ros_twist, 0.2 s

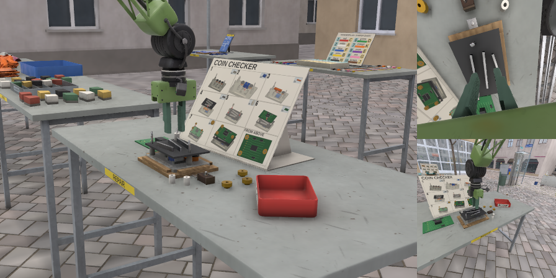R 858 71 948, 1 0 -100, -100 -1 -1, 30. Base. Camera 264 -1069 1245, 51 83 -24, 85 -52 0

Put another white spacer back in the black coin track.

twist: {linear: {x: -0.106, y: -0.180, z: -0.058}, angular: {x: 0.00, y: 0.00, z: 0.00}}
gripper: {position: 0.030}
cmd_vel: {linear: {x: 0.000, y: 0.000}, angular: {z: 0.00}}
